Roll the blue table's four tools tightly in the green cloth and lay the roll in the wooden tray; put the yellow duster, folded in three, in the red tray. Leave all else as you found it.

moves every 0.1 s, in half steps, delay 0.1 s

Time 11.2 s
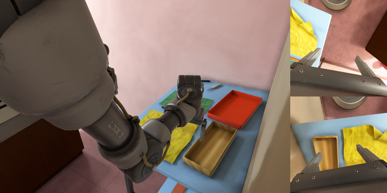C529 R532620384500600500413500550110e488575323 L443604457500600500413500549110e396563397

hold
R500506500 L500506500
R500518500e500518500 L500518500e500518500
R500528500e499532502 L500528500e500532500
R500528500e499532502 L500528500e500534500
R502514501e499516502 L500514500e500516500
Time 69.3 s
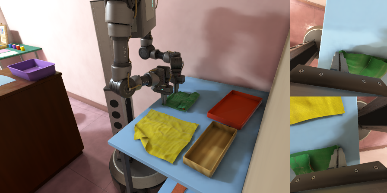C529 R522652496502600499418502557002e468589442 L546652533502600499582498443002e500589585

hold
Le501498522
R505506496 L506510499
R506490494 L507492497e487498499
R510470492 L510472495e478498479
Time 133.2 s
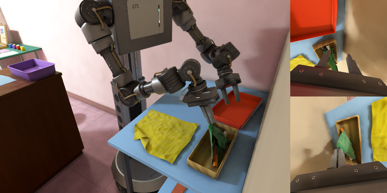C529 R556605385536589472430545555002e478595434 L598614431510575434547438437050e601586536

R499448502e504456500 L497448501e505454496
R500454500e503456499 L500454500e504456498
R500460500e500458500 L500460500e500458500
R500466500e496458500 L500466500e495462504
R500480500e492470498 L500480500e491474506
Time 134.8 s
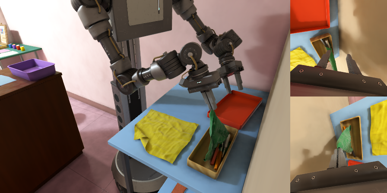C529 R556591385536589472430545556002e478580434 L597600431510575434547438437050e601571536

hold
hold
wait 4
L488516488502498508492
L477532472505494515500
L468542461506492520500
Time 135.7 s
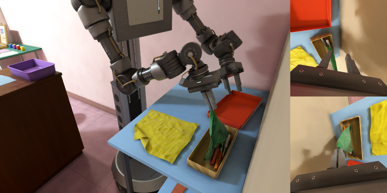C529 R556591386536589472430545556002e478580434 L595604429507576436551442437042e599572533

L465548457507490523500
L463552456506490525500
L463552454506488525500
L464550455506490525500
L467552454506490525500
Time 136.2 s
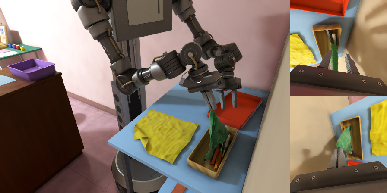C529 R556591386536589472430545556002e478580434 L586617417495580440568459439042e591576520

L473556455506492520500
L479554459503494514500
L486544466
L493534477
L497518489500500500500
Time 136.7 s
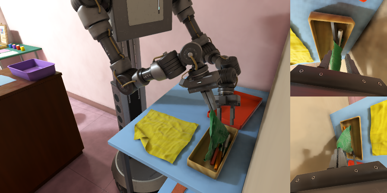C529 R556591385536589472430545556002e478580434 L581630407489581442575469442042e586577512

hold
L500500500
hold
L498502499
L495510492
L495522485
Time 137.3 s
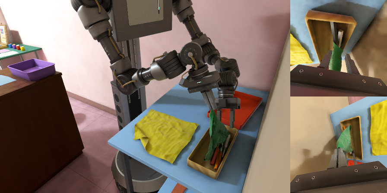C529 R556591385536589472430545556002e478580434 L581632405489581442575469441042e585577510

L495528481
L495528481
L495526481
L495522485500500500489
L495514492
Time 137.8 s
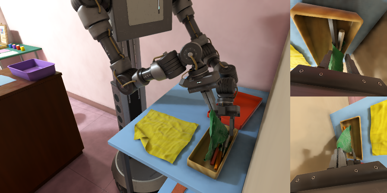C529 R556591385536589472430545556002e478580434 L579639400488581443575469441042e582576504

L496506500500500500479
L495502504
L495500504500500500490
L495500504500498500490
L495502504
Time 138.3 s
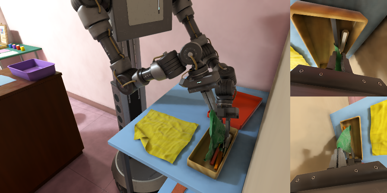C529 R556591385536589472430545556002e478580434 L578640401488581442575469441011e582576504

L496502502500500500497
L499500502
L500500500500500500504
L500500500500500500495
L499500502
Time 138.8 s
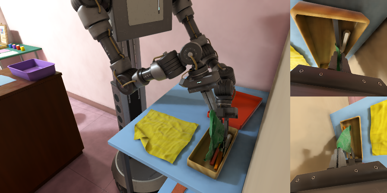C529 R556591385536589472430545556002e478580434 L578640401489581442575469442010e581577505

hold
L499500502
hold
hold
hold
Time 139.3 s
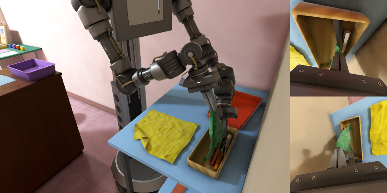C529 R556591385536589472430545556002e478580434 L578640401488581442575469442002e581577505

hold
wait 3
R490502505498500499500 L494494510502498497500
R482504510498500496500 L487488520504496493500
R475504513496500495500 L480484528504494490500
R472504515494500494500 L478480531505492489500
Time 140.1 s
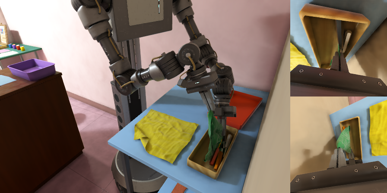C529 R554592387537588471431547555002e474582436 L576639404492582444575468442002e580579509

R469506516494500494500 L477478533506492487500
R467510515495500492500 L476478535507492488500
R466510517495500492500 L475476536506492487500
R465510518493500493500 L474474538507492485500
R462512519493500493500 L473472540507492485500
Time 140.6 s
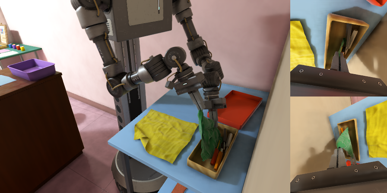C529 R545594391542584466435554553002e460587439 L570633413506585448575462446002e578582517

R462514516495500492500 L470472540507492488500
R463516515498498496500 L470470538504494493500
R463516515499500502500 L470470538504498498500
R464518516500500504500 L472470537502500501500
R466518514501500506500 L474470535502500504500
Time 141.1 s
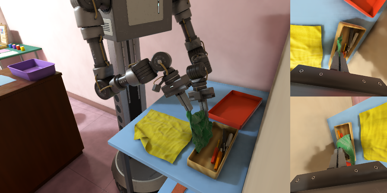C529 R536598395545582464436558551002e449589442 L563626423514587453575459448002e575584522

R467518512502500504500 L473472533
R468516513502502504500 L473474533502500501500
R469516512 L477474530502500501500
R473516509501500503500 L479476527
R476514509502500504500 L481478523502500501500
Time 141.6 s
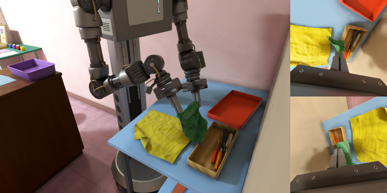C529 R527602398542584464435555552002e441590446 L556618432512588454576462447002e560589528

R481512507 L485482521
R490508505501500503500 L492490514
hold
hold
hold
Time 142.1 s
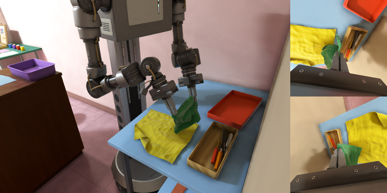C529 R523605400540585465433553553002e438590448 L552614436511588454576463446002e551590531

hold
hold
hold
hold
hold
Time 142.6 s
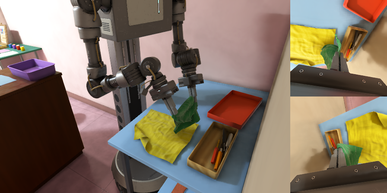C529 R523605400540585465433553553002e438590448 L552614436511588454576463446002e551590531

L500500500
hold
hold
hold
hold
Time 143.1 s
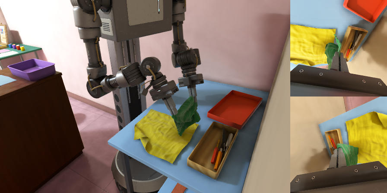C529 R523605400540585465433553553002e438590448 L552614436511588454576463446002e552590531

hold
hold
hold
hold
hold
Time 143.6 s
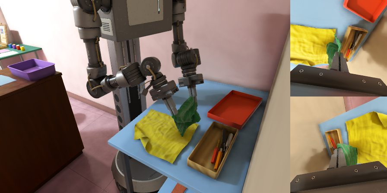C529 R523605400540585465433553553002e438590448 L552615436511588455576463446002e552590531

hold
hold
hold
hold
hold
